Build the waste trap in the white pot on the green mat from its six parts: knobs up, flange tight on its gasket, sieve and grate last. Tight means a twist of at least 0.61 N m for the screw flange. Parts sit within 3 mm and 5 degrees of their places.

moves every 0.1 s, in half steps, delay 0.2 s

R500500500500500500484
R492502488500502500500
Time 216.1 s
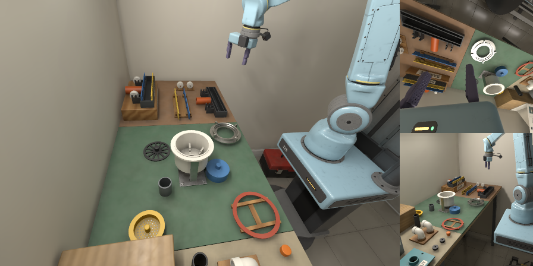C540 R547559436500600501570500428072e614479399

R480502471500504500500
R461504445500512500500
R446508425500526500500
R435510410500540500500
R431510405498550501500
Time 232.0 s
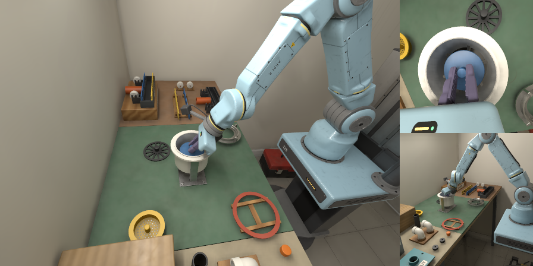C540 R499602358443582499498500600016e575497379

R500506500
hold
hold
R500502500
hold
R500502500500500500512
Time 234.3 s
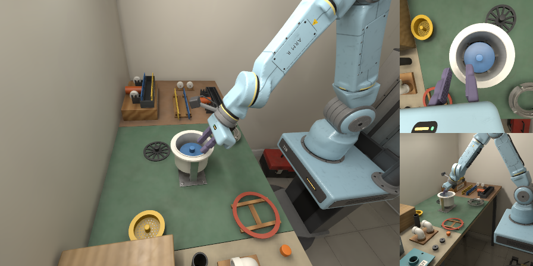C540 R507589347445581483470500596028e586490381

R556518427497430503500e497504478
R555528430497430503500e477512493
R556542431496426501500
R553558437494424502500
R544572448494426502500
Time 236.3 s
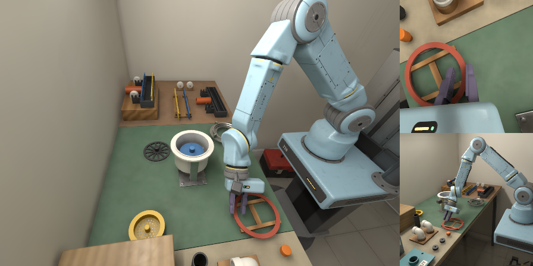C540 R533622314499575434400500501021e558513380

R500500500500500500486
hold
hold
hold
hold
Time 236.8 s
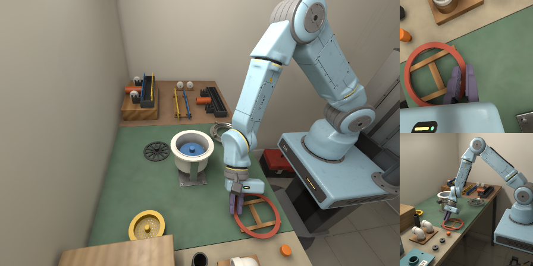C540 R533622314499575434400500501010e558513380

hold
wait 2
R499476503
R496446506
R487416517
R475402533500502500500
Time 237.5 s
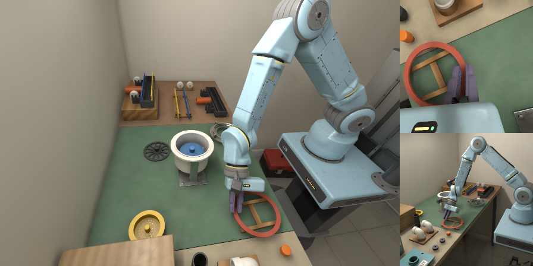C540 R533619315499575434400500501010e559512380

R461402555500504500500
R448416572500512500500
R434436587500534500500
R426450596501558502500
R422464603501576502500
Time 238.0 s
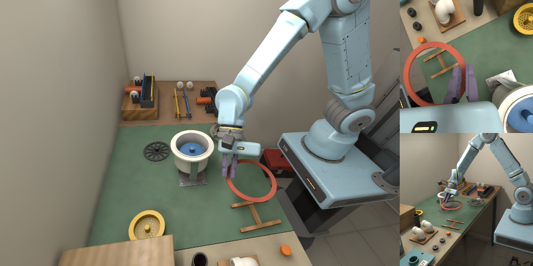C540 R523594329494576435400500508010e575496381

R421478608503586501500
R424492609503588501500e514492512
R428502603503584501500
R439514591503568501500
R455522567502548499500
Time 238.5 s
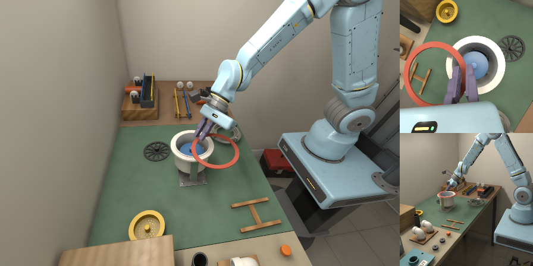C540 R502587357451576456432498573010e583491386

R472524543502528499500
R484524522
R494516506
hold
R502500499
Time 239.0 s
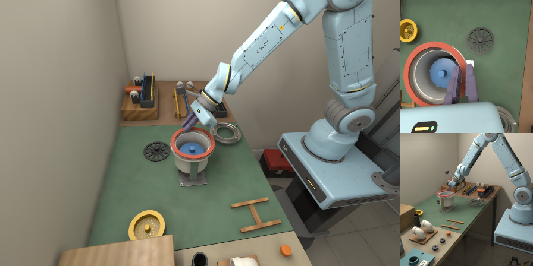C540 R493592370440576474458498591010e579494387

R502500499500502500500
hold
hold
R500502500
R500504500499500503500
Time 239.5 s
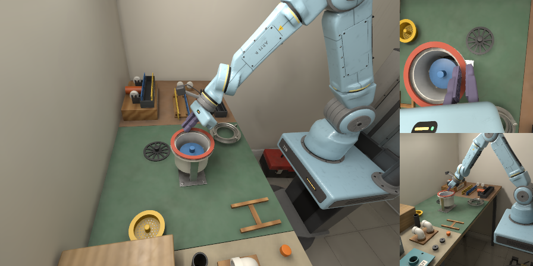C540 R493593370440576475459497591010e578494386

R499506498
R499506498
R500504500
hold
R500502500
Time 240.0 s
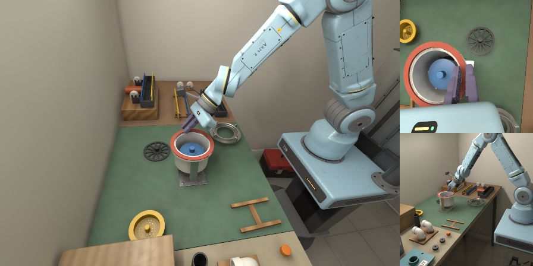C540 R493594370439575474459497591010e578495385

hold
hold
hold
R503500501
hold
hold
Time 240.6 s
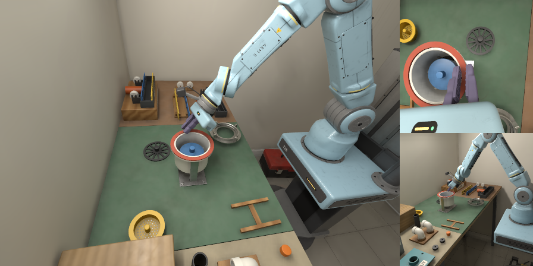C540 R493594370439575474459497591010e577495385

hold
hold
R499500503
hold
hold
R500500500500498500511
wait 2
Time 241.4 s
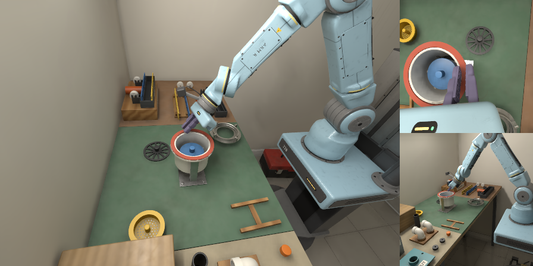C540 R493594371439575474459497591010e577495385

hold
hold
R499496503
R499494503
hold
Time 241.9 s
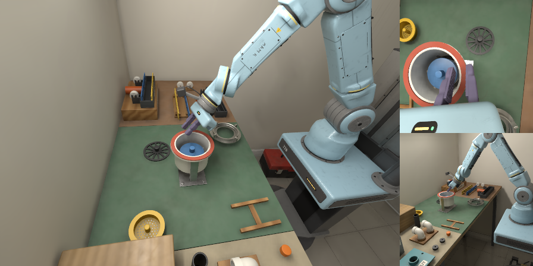C540 R493594371439575474458497591021e577495385

hold
R500500500
hold
R500496500
R501482502502500499500
R504468505
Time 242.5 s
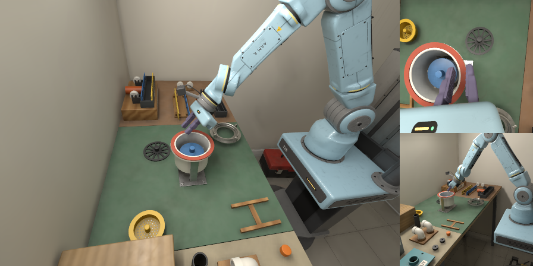C540 R493593371439575474458497591021e578495386

R510470511503500495500
R516480516504500492500
R523492520506500487500
R536506528508500480500
R543520536512498473500
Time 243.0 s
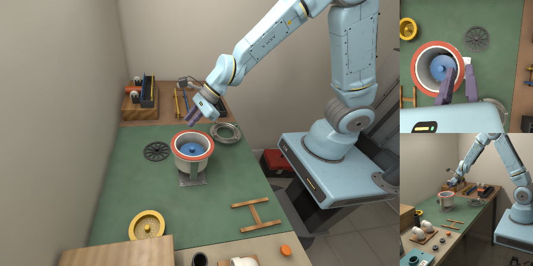C540 R496587374443578476458497590021e583491388

R553538548516492465500
R566554554520486458500
R571566557524482452500
R568572554527478453500
R555570545523480461500
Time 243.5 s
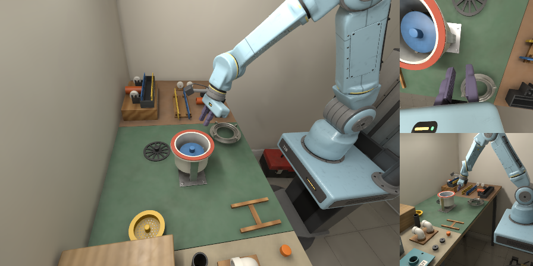C540 R510596386472595486450498587021e583492378

R541562535518484471500
R525548519511490482500
R515534508
R505520503501498497500
R503508501
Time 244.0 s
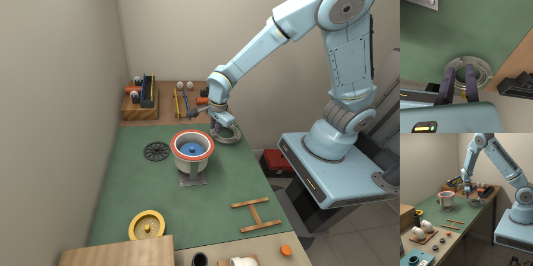C540 R522612395500600500438499579021e572500372

R500502500
hold
R500500500500500500495
R503512497
R506530492498502501500
R506536492
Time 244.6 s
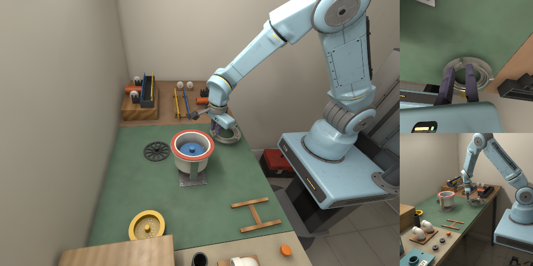C540 R522614395500600501438499578021e570502372

R504530494500500500484
R503518497500500500500
R501508497
hold
hold
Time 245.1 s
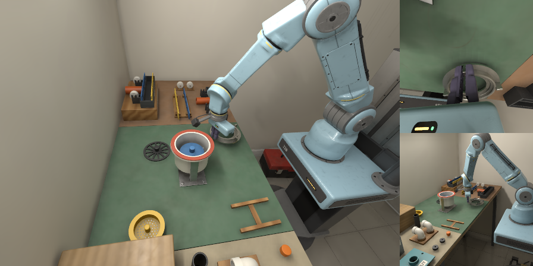C540 R523621394500600500439500579006e567505372

R501478497500498500500
R499448498500496500500
R499412496500490500500
R492388488500482500500
R477390461500474500500
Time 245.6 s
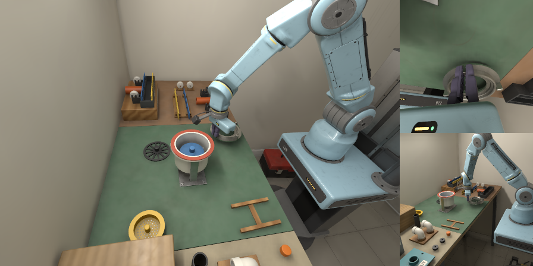C540 R524616393499600500437500578005e570502372

R464406434500470500500
R452430410502468499500
R446448398500468500500
R442466393500468500500
R442476393500468500500
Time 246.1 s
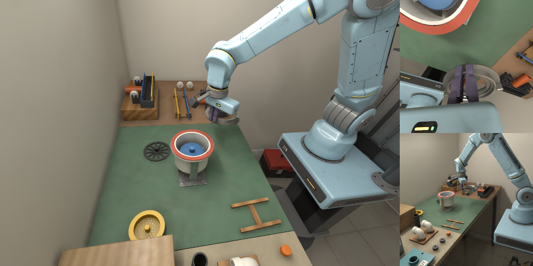C540 R517590380499600499421500561005e583493367

R444486392501470502500
R445496396499472503500
R452508410498480501500
R463516432500486500500
R478520459
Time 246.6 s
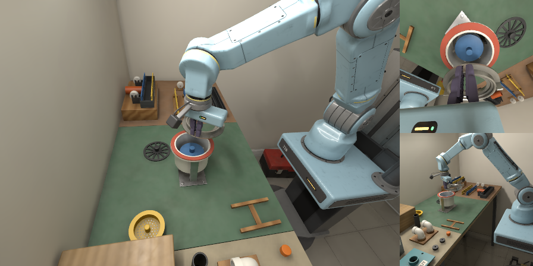C540 R501584351499600499406499535005e576501357

R489520480
R496512495
hold
hold
R501500502
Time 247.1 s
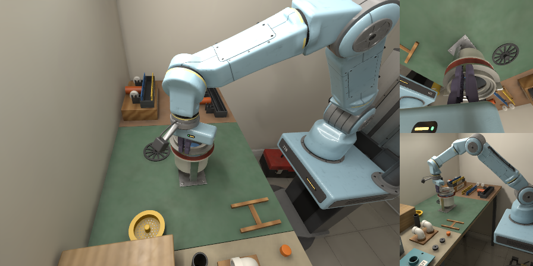C540 R495588340499600499404499529005e571508352

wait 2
R503504501
R505510503501500497500
R505512503
R501510502
R500506500
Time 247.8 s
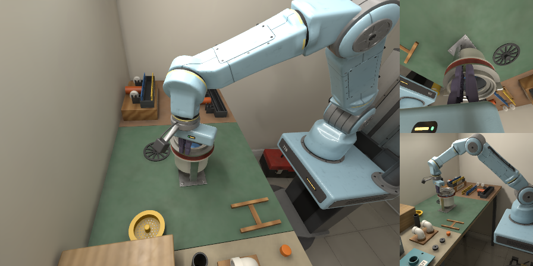C540 R496589340500600499404500529005e571508352

hold
hold
R500502500500500500519
hold
hold
hold
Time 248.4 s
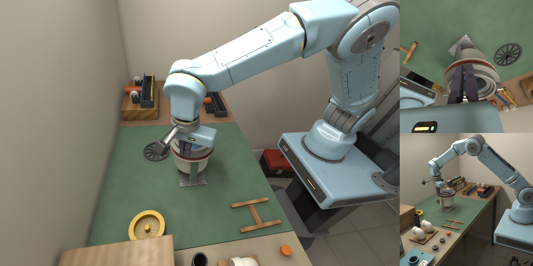C540 R496591340500600499404500530007e570509351

hold
hold
R497496503500498500500
R488486508502498499500
R473486513
R455494517
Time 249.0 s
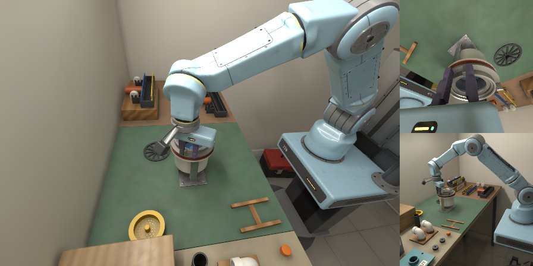C540 R496591341500600499404500529025e570509352

R440498530
R432500549
R442502574
R466502595
R503500606
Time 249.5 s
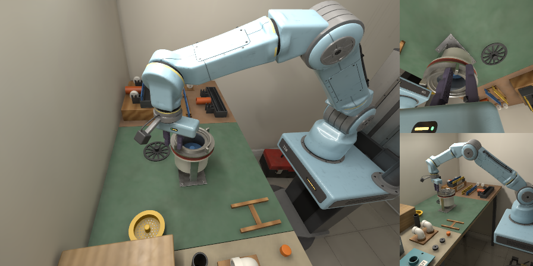C540 R483589348501600500404500529026e561517355

R543500600501498502500
R578500573
R603498538e571422519
R609498494
R600500453
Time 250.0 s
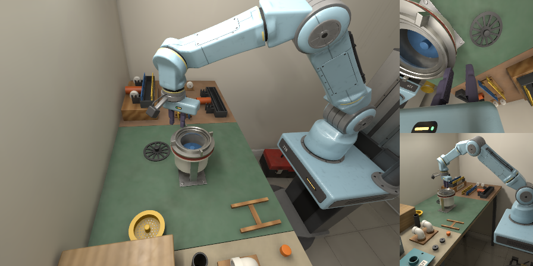C540 R488589372500600500404500528025e564509367

R575502419
R540500397
R496500392
R455502399
R422502427
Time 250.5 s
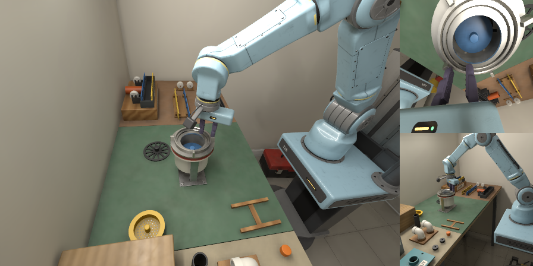C540 R510589359499600500404499528025e580497361

R398504459
R392502505
R398502548
R426502583
R459502606
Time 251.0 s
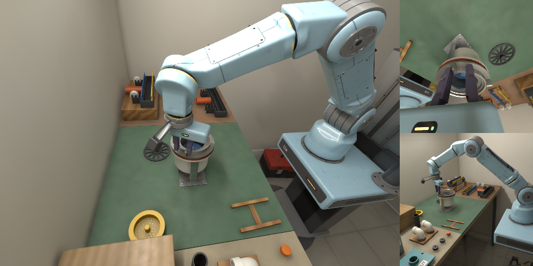C540 R489589343500600501404500528026e565513353

R502500609
R545500599
R579498575
R603498538
R609498494
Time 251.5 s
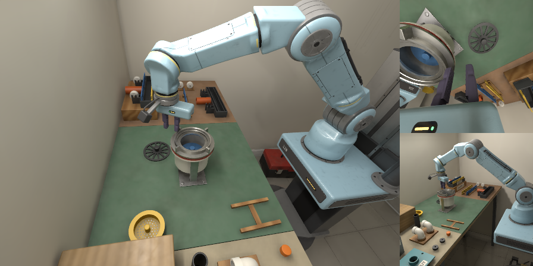C540 R483590369500600500404500528024e560514366

R600500453
R575500419
R541500398e529488461
R498502391e501514458
R455502399
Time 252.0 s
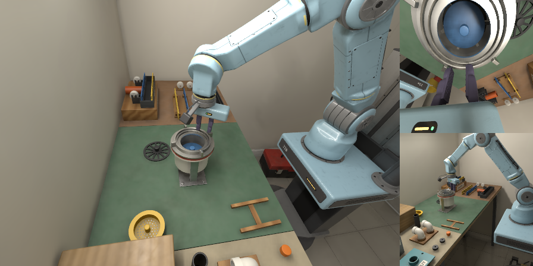C540 R508590365499600500404499528024e578498363

R421504425
R397502460
R392502505
R400502547
R423502582
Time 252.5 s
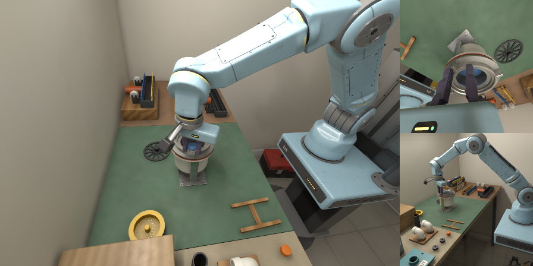C540 R495590342500600501404500528025e569509353

R457502607
R502500611
R545500601
R578500571
R601498539
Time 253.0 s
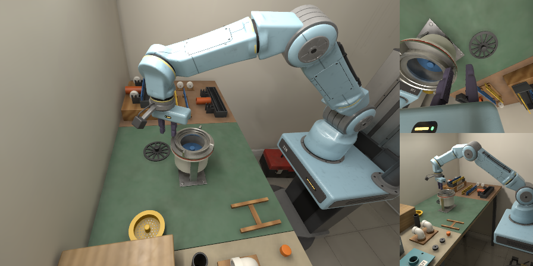C540 R480590364500600500404500528025e558517364

R608498496
R600500453
R575500419
R541500398
R497502394
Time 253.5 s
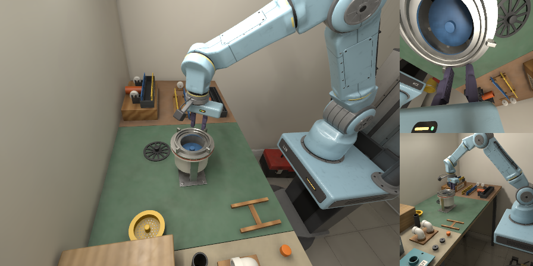C540 R505591369499600500404499528024e575499366

R457502398
R437502422
R438502453
R446506482
R453514498
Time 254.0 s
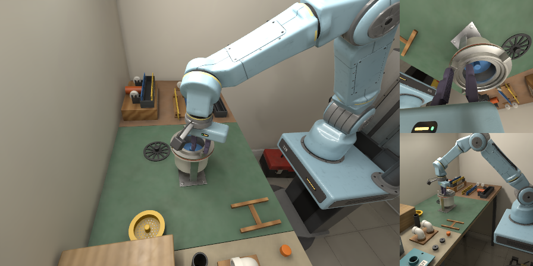C540 R502591344500600501404500528025e574504354

R462516506
R473510507
R479502507
R481500506
R483498506
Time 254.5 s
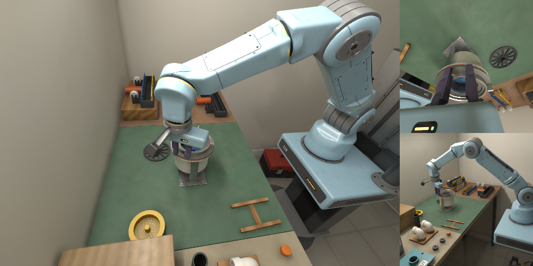C540 R491593342500600500404500528026e566513352

hold
hold
R502498499
R513494496499500504506
R513482494
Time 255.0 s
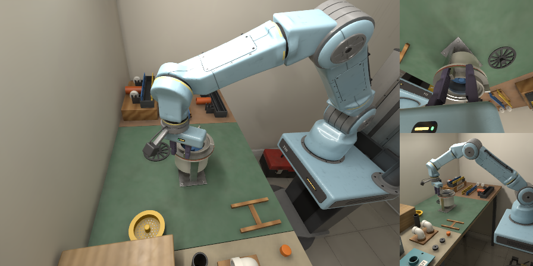C540 R490593342501600500404501528029e564515353

R505470490498502501505
R493482473492512502500
R480502452483522506500
R470526428469536514500
R464542415459550522500e492508496
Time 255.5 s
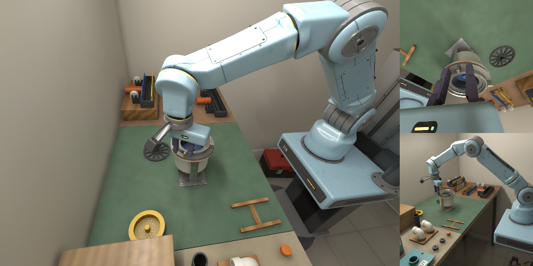C540 R491589339498600497405499532030e568511352

R465548419458552526500e498506492
R466550429461550529500e499508485
R469550437468546529500e498512486
R474546445474542530500
R477544455478538528500
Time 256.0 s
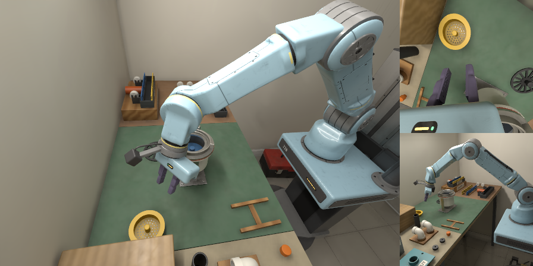C540 R482600318472591470426500568030e566515349

R480544464485530524500
R485542473489524518500
R493534483495514510500
R496520493497504505500
R498508494
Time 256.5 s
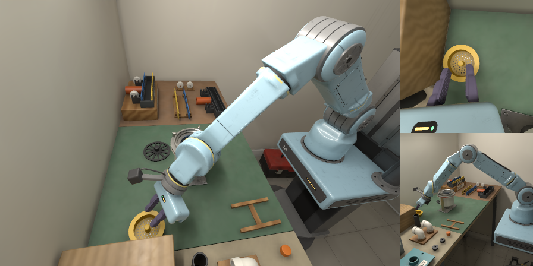C540 R476612306443576468451500587030e561521349

hold
hold
hold
R500500500501484497500
R499498498503468495500
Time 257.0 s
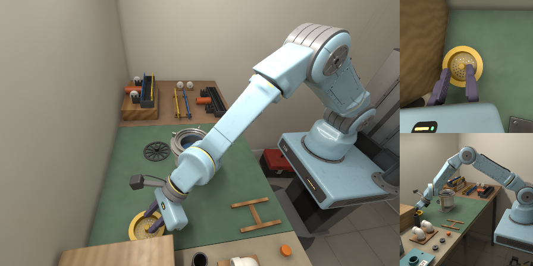C540 R475615305441574469453500588030e558523351

R494498500504454494500
R492500494506444494500
R491502492508440491500
R491502490508440493500
R492502494507446496500
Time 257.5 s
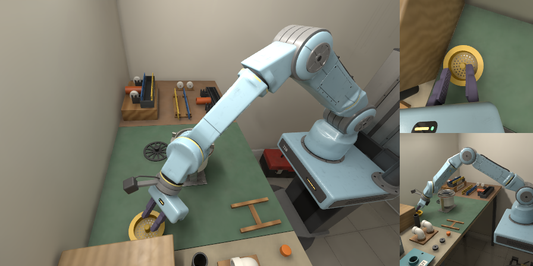C540 R475614304456578455427499569030e554526358

R492500496507454496500
R494500496505466496500
R497502497504480499500
R497500499502490499500
hold
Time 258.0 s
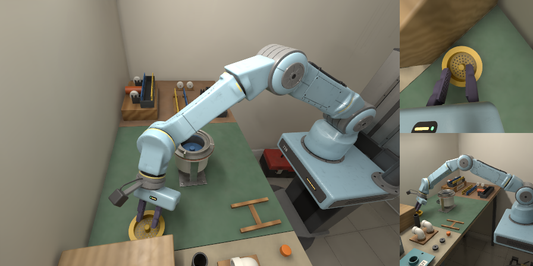C540 R473615303484583447404500528030e548536359

R500500500
hold
R502504499498502501494
R506518492
R508534487
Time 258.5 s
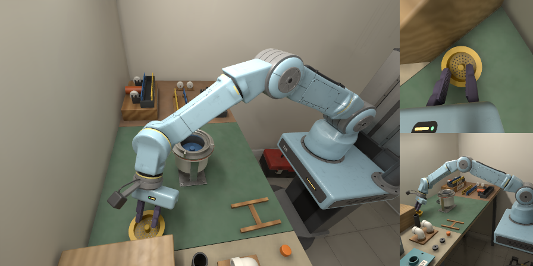C540 R472615303487583447403500524030e547538359

R507536489
R503526497500500500484
R503512501
R502504499
R502502499
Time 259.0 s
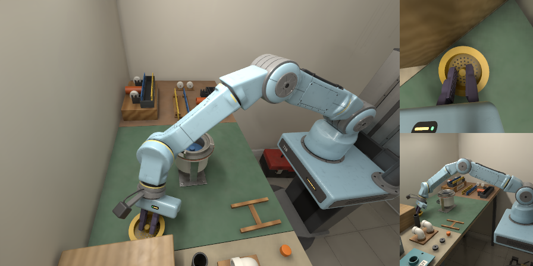C540 R474622301486583446403500525013e546541358

hold
hold
R503480501
R504452507
R512422525
R521408544
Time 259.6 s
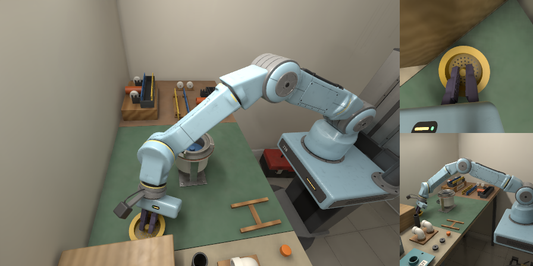C540 R474621301486583446403500525012e546540358

R529402558
R536408564500504500500e546412552
R537414574500516500500
R539418580500530500500
R540424584499552498500
